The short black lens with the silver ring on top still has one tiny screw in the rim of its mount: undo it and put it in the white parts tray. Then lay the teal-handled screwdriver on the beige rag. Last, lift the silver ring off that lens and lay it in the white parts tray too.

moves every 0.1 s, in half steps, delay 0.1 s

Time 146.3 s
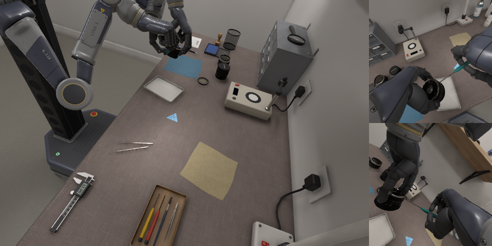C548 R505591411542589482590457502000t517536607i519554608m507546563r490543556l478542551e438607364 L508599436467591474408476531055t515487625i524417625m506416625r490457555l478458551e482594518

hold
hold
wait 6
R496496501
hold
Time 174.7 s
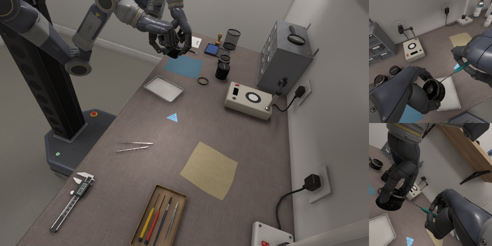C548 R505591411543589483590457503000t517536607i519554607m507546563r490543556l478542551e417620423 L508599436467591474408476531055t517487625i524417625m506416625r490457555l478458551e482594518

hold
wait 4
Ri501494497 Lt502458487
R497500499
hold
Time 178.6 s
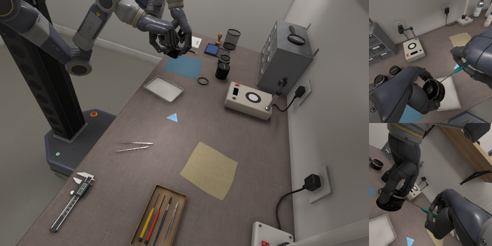C548 R505591412543589483590457503000t517536607i519554608m507546563r490543556l478542551e417620423 L508599437467591474408476531055t516486625i524417625m506416625r490457555l478458551e482594518

R498500501
hold
hold
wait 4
R496498500497494486500
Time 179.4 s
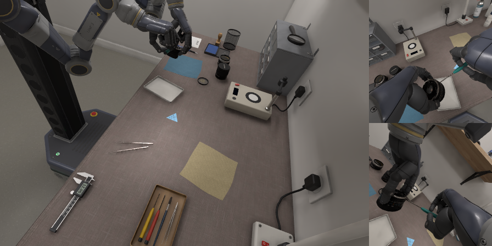C548 R505591412543589483590457503000t517536607i519554608m507546563r490543556l478542551e417620423 L508599437467591474408476531055t515486625i524417625m506416625r490457555l478458551e482594518

R494500500493490471500
R493500499492488464500
R493500499492486464500
R496500500492488464500
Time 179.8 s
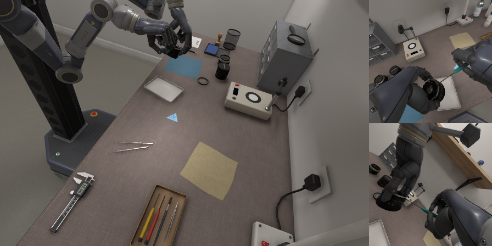C548 R505590412561577483579440512000t517536607i519554608m507546563r490543556l478542551e405628411 L508599437467591474408476531055t515486624i524417625m506416625r490457555l478458551e482594518

R496500500492488464500
R496502500492486464500
R496502500492486464500
R496500500492488464500
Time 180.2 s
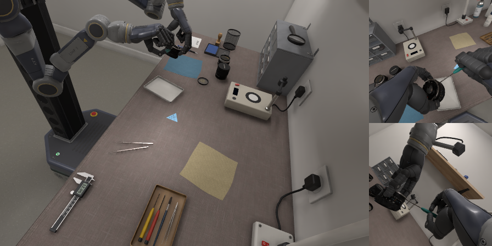C548 R505590412581557486559422523000t517536607i519554608m507546563r490543556l478542551e391632397 L508599437467591474408476531055t515486624i524417625m506416625r490457555l478458551e482594518

R496500500492488464500
R496500500491488462500
R495500498492488464500
R496502501494490474500
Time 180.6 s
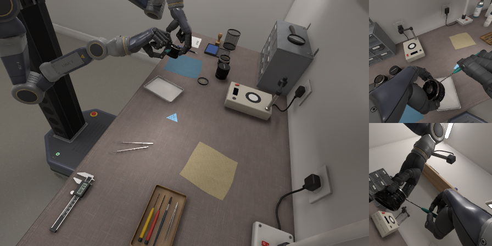C548 R505589412594533491534411532000t517536607i519554608m507546563r490543556l478542551e382632389 L508599436467591474408476531055t515486624i524417625m506416625r490457555l478458551e482594518

R497500503496494484500e490500508
R497500503497496488500
R496498501497496488500
R497500499497496488500
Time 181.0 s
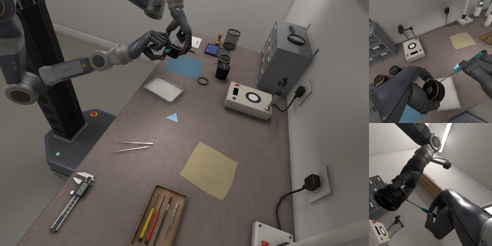C548 R505589413598521495521409536000t517536607i519554608m507546563r490543556l478542551e380632390 L508599437467591474408476531055t515486624i524417625m506416625r490457555l478458551e482595518

R497500499497496488500
R497500499496496484500
R496500500495492476500
R496502500494488468500
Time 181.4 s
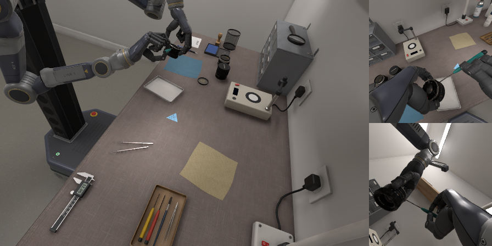C548 R505589413600510499509408539000t517536607i519554608m507546563r490543556l478542551e380632390 L508599436467591474408476531055t515486624i524417625m506416625r490457555l478458551e482594518

R497502499492488464500
R497500499490488465500 Lt506458487m500522494
R497500499490486465500
R498500501493488471500i501493495
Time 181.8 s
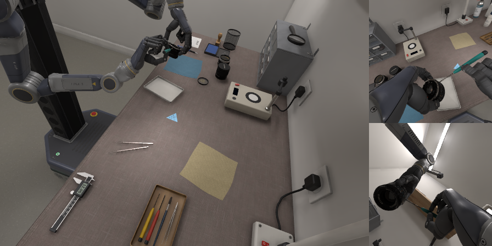C548 R505589413598484508482412544000t517536607i519554608m507546563r490543556l478542551e386632393 L508599436467591474408476531055t516486625i524417625m506416625r490457555l478458551e482594518

R498500501498494484500
hold
hold
hold
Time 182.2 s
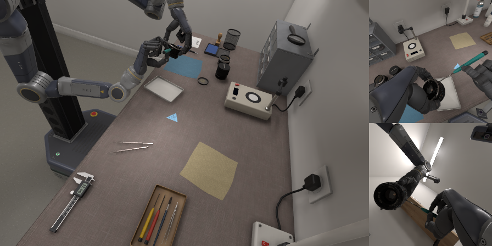C548 R505588413596474513471416545000t517536607i519554608m507546563r490543556l478542551e389633393 L508599437467591474408476531055t516487625i524417625m506416625r490457555l478458551e482595518

hold
R497498499
R497498497
R498496494 Lt503458486m500521494
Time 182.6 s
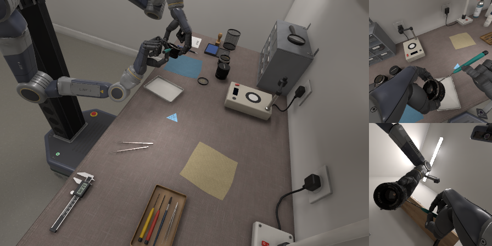C548 R505588413596474513471415545000t517536607i519554608m507546563r490543556l478542551e388633393 L508599436467591474408476531055t517487625i524417625m506416625r490457555l478458551e482595518

R498496494499502503500
R497494497504508520500
R497494497510514537500
R495496498508510531500 Lt502458487i498522497
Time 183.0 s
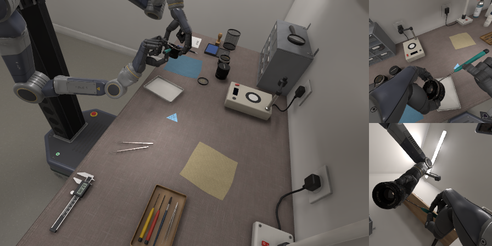C548 R505588412599488507486411543000t517536607i519554608m507546563r490543556l478542551e384632392 L508599436467591474408476531055t517486624i524417625m506416625r490457555l478458551e482594518

R496498500504506516500
R498498501501504508500
R497498499501502508500
R497498499503502507500
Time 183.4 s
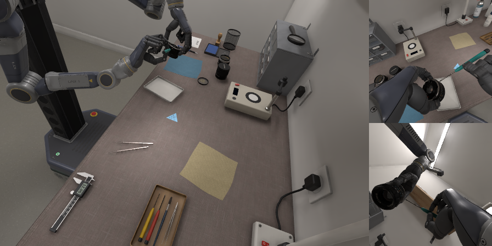C548 R505588411600498503497409542000t517536607i519554608m507546563r490543556l478542551e381632391 L508599436467591474408476531055t516486624i524417625m506416625r490457555l478458551e482594518

R496498500503504507500
R497498499501504508500
R497498499501502508500
R497498499503502507500
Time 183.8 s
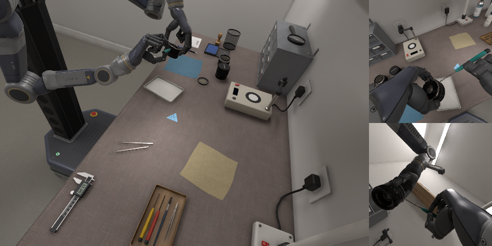C548 R505588411600504501504409540000t517536607i519554608m507546563r490543556l478542551e380632391 L508599436467591474408476531055t516486624i524417625m506416625r490457555l478458551e482594518

R497498499503504507500
R498498501501504508500
R498498501501502508500
R498498501501502508500
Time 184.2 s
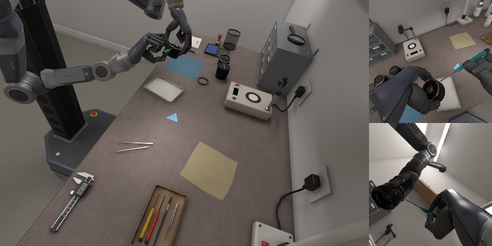C548 R505588411599511499510408539000t517536607i519554608m507546563r490543556l478542551e380632390 L508599436467591474408476531055t516486624i524417625m506416625r490457555l478458551e482594518

R497498499503504507500
R497498499503504507500
R496498501501502508500 Lt501458487
R496498501501502508500
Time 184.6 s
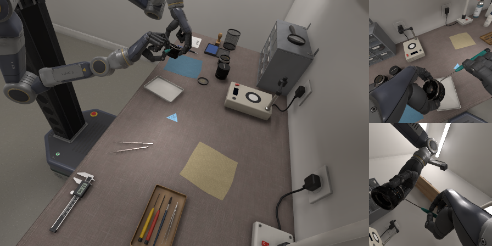C548 R505588411598517497517409537000t517536607i519554608m507546563r490543556l478542551e380632390 L508599436467591474408476531055t515486624i524417625m506416625r490457555l478458551e482594518

R497500499501502508500
R498502501501502508500
R498500501503504507500e505500485
R497498497503504507500e506498478 Lt505459487
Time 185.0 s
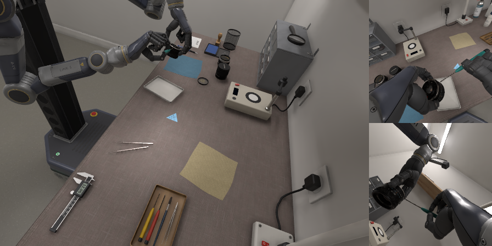C548 R505589411597523495523409536000t517536607i519554608m507546563r490543556l478542551e380632389 L508599436467591474408476531055t513486624i524417625m506416625r490457555l478458551e482595518

R495500498503504507500e506498472
R497500497501504508500
R498494501501504508500e515498473
R499492503503504507500
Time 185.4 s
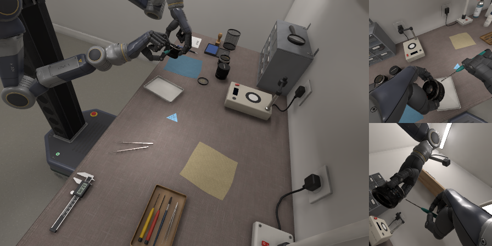C548 R505589410595529492530411533000t517536607i519554608m507546563r490543556l478542551e382631382 L508599436467591474408476531055t514486624i524417625m506416625r490457555l478458551e482594518

R498494501503504507500
R499498498501504508500e509504512
R497498503501502508500
R496498501503502507500
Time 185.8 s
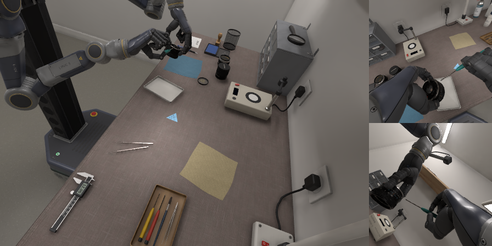C548 R505589410593535491536412531000t517536607i519554608m507546563r490543556l478542551e384632384 L508599436467591474408476531055t514486624i524417625m506416625r490457555l478458551e482595518

R497500499503502507500
R497500499501502508500
R496500501501502508500 Lt506459487i497522497
R496500501501504508500
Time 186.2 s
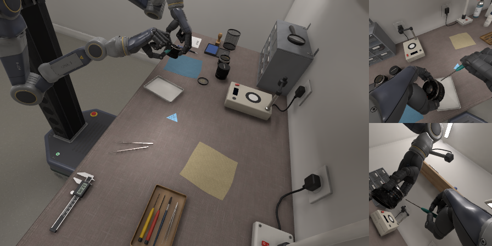C548 R505589410591541490542414529000t517536607i519554608m507546563r490543556l478542551e384632392 L508599436467591474408476531055t515486624i524417625m506416625r490457555l478458551e482594518

R497500499501504508500
R496498501501502508500
R496498501503502507500
R497498499503504507500
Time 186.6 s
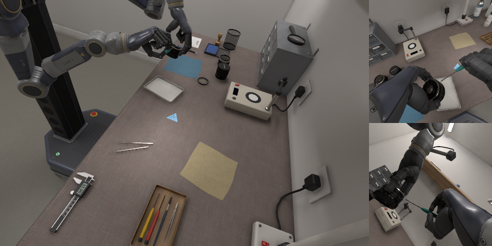C548 R505589410588547488548417527000t517536607i519554608m507546563r490543556l478542551e385632401 L508599436467591474408476531055t517486624i523417625m505416625r490457555l478458551e482594518

R497498499501504508500 Lt502458487
R496498501501502508500
R498498501503502507500
R497500499503502507500
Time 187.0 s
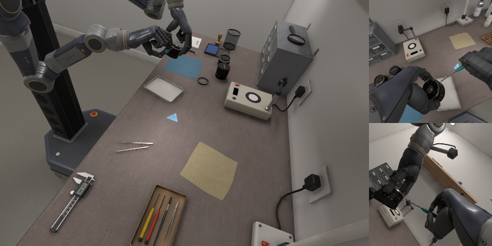C548 R505589411584552487554419525000t517536607i519554608m507546563r490543556l478542551e387631408 L508599437467591474408476531055t516486624i523417625m505416625r490457555l478458551e482594518

R497498499501504508500
R498498501503506512500e519490538
R500498500509512533500e554472580
R502498499513518553500e591446614
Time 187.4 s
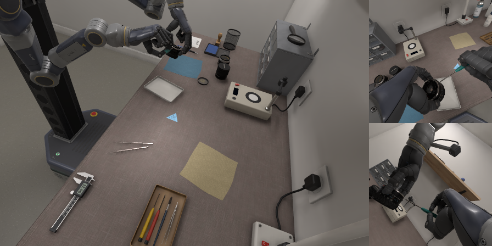C548 R505590410575565485566428519000t517536607i519554608m507546563r490543556l478542551e393628418 L508599436467591474408476531055t516486624i523417625m505416625r490457555l478458551e482594518

R504494499512520558500e605426611
R504496499512520551500
R499498498510514537500
R496498500505506517500t502505498i502493495
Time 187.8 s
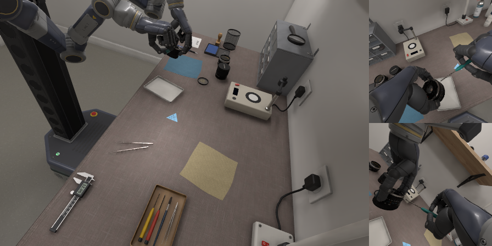C548 R505590410544588483590456503000t517536607i519554608m507546563r490543556l478542551e412612438 L508600437467591474408476531055t516486624i523417625m505416625r490457555l478458551e482594518

R496500501
hold
Lt502459487
R498500501
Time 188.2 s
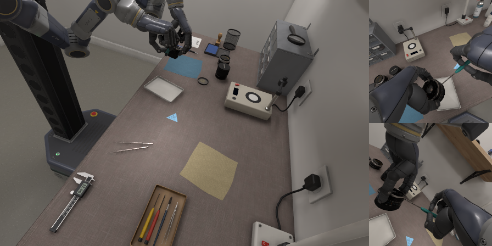C548 R505590411542589483591458502000t518535607i520554608m507546563r490543556l478542551e412611439 L508599436467591474408476531055t516486624i523417625m505416625r490457555l478458551e482594518

hold
hold
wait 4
R495496493
R495494487
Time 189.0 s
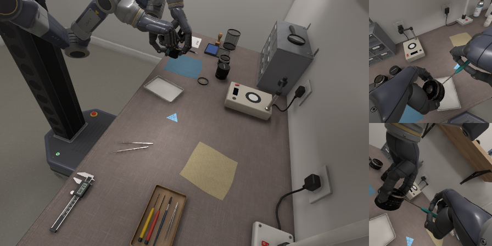C548 R505590410542589483591458502000t518535607i520554608m507546563r490543556l478542551e412611439 L508599437467591474408476531055t515486624i523417625m505416625r490457555l478458551e482594518

R493492483
R494494485
R494496491
hold
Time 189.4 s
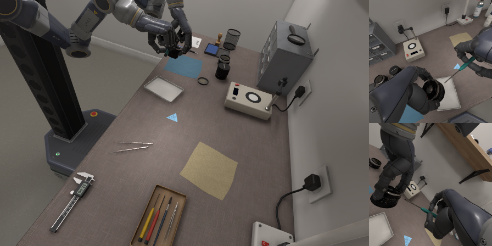C548 R504589408542589483591458502000t518535607i520554608m507546563r490543556l478542551e414611439 L508599437467591474408476531055t515486624i523417625m505416625r490457555l478458551e482594518

hold
hold
Re510516477
Re517530452
R499500496e521532444
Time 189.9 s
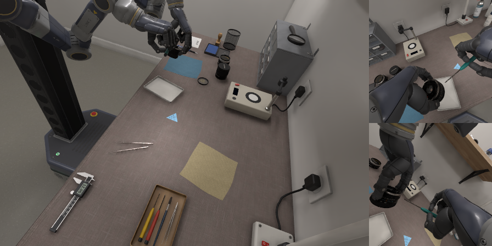C548 R504589408542589483590457502000t518535607i520554608m507546563r490543556l478542551e416614433 L508599437467591474408476531055t515486624i523417625m505416625r490457555l478458551e482594518

Re519528445
R497498499e517524446
Re517520446
Re515516447
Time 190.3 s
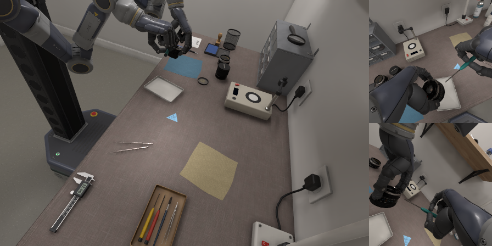C548 R504589408542589483590457502000t518535607i520554608m507546563r490543556l478542551e420619421 L508599437467591474408476531055t515486624i523417625m505416625r490457555l478458551e482594518

Re514514449
Re515512451
Re515510451
hold
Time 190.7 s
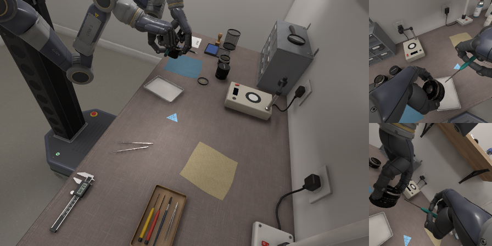C548 R504589408542589483590457502000t518535607i520554608m507546563r490543556l478542551e423622410 L508599437467591474408476531055t515486624i523417625m505416625r490457555l478458551e482594518

Re505502485
hold
hold
hold
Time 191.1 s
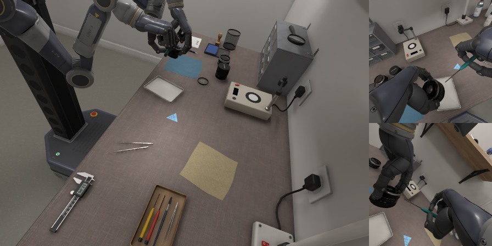C548 R504589408542589483591458502000t518535607i520554608m507546563r490543556l478542551e424622409 L508599437467591474408476531055t515486624i523417625m505416625r490457555l478458551e482594518

hold
R498494501
R500486504500498500500t502506498
R502478510e526488494
R505468513500498500500e537482485
R507460517500496500500e547474483
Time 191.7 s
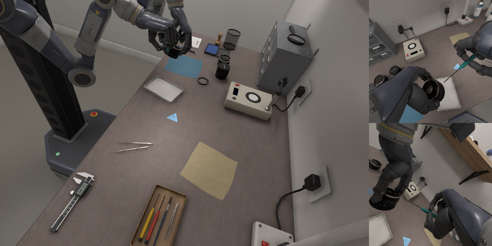C548 R505586409542589483591458503000t519536607i520554608m507546563r490543556l478542551e429619408 L508599437467591474408476531055t515486624i523417625m505416625r490457555l478458551e482594518

R506452521500494500500e554466478
R505444524500494500500e561458469
R504440526502494499500e565450459
R501442525502492499500e563444449
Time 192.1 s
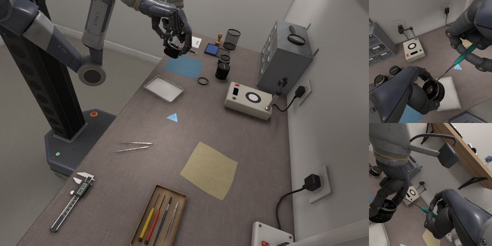C548 R507575415543589485590458507000t519536607i520554608m507546563r490543556l478542551e442610401 L508599437467591474408476531055t515486624i523417625m505416625r490457555l478458551e482594518

R498448527500490500500e558440436
R494460524500490500500e548440425
R494480517500492500500e533446416
R494500511e517456409
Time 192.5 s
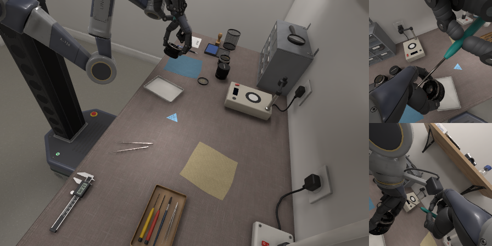C548 R507565420544589488590458513000t519536607i520554608m507546563r490543556l478542551e453597386 L508599437467591474408476531055t515486624i523417625m505416625r490457555l478458551e482594518

R494520500e501466407
R494538490502500499500e485480409
R494548479502504499500e476488413
R493552473500506500500e471490421
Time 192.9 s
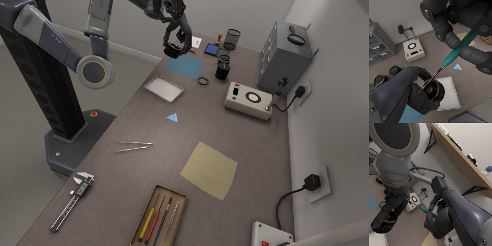C548 R506571420544589488590457513000t519536607i520554608m507546563r490543556l478542551e451591366 L508599437467591474408476531055t515486624i523417625m505416625r490457555l478458551e482595518

R494554468500508500500e467492429
R493552466501508502500e465494439
R491544467501508502500e468494448
R490538470500508500500e471498460
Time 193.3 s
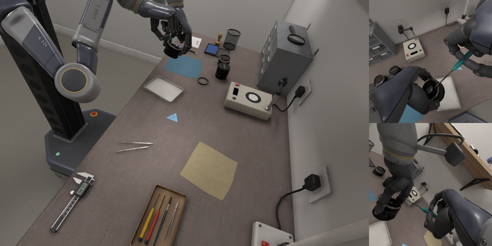C548 R506583412543589485590458507000t519536607i520554608m507546563r490543556l478542551e444590352 L508599436467591474408476531055t515486624i523417625m505416625r490457555l478458551e482594518

R492530475500508500500e477498468
R494520481500506500500e483496479
R496510489e490498487
R497504497e495500493
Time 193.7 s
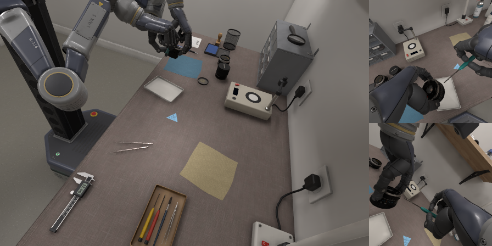C548 R504589407542589483591458503000t519536607i520554608m507546563r490543556l478542551e440589347 L508599436467591474408476531055t515486624i523417625m505416625r490457555l478458551e482594518

hold
hold
R496498500
hold
Rt501507497i500494496e503484490
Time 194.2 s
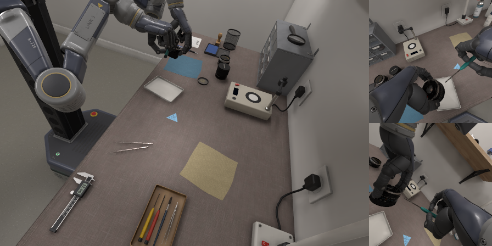C548 R504589407542589483591458503000t519536607i520554608m507546563r490543556l478542551e440589347 L508599436467591474408476531055t515486624i523417625m505416625r490457555l478458551e482594518

Re505462481
Re504450477
Re503448480
hold
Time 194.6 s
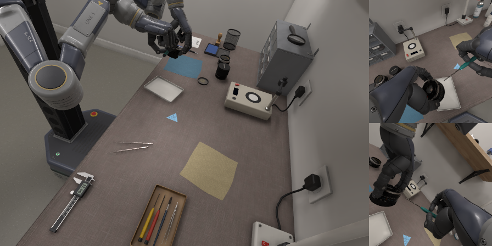C548 R504589407542589483591458503000t519536607i519554608m507546563r490543556l478542551e441579342 L508599436467591474408476531055t515486624i523417625m505416625r490457555l478458551e482594518

hold
R499502503498502501500
R499504507496504500500
R499504509495504498500
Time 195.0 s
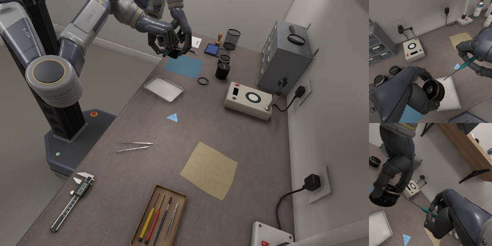C548 R504590408542589481591458502000t519536607i519554608m507546563r490543556l478542551e442578343 L508599436467591474408476531055t515486624i523417625m505416625r490457555l478458551e482594518

R499502509495504498500e516488513
R499502507496504500500
R498502505496504501500
R498502505498502501500
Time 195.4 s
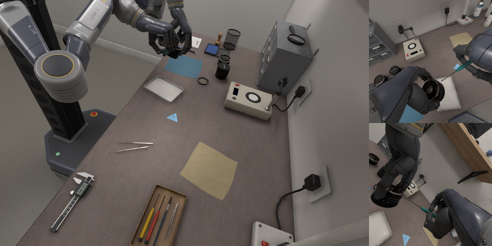C548 R505591409541588477591458501000t519536607i519554608m507546563r490543556l478542551e445576346 L508599436467591474408476531055t515486624i523417625m505416625r490457555l478458551e483595518

R500500504
R499500503t500506497
R497500503
hold
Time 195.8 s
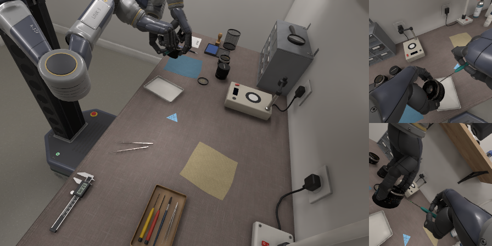C548 R505591410541588476591458501000t519536607i519554607m507546563r490543556l478542551e446577347 L508599436467591474408476531055t515486624i523417625m505416625r490457555l478458551e483595518

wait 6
R496496501
R497494503
R497496503
R497498503
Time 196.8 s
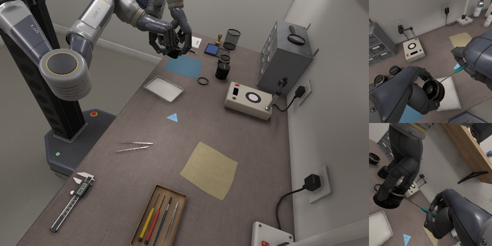C548 R505591411541588476591458501000t519536607i519554607m507546563r490543556l478542551e446576347 L508599436467591474408476531055t515486624i523417625m505416625r490457555l478458551e483595518

hold
hold
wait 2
Rt499507497i501494497
hold
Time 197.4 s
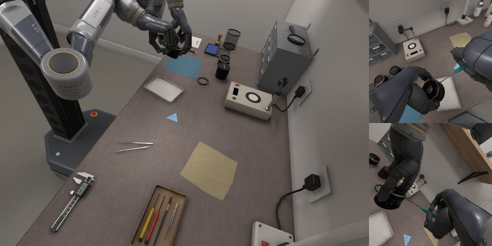C548 R505591411541588476591458501000t519536607i519554608m507546563r490543556l478542551e447576347 L508599436467591474408476531055t515486624i523417625m505416625r490457555l478458551e483595518

hold
hold
R498500501
hold
